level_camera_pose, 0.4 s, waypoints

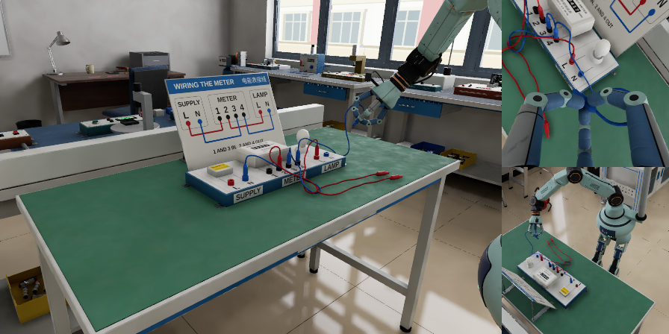R 348 260 1145, -64 76 15, 33 9 94, 9, tips 0 -10 130, 12 5 132, -12 6 133. Base. Camera 423, 1 35 94, 100 -2 0
R587565536436576515533509594009t500500500i500500500m500500500 B500500500

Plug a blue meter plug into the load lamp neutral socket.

R580564537434573515502481598000t500501499i492498495m509496494
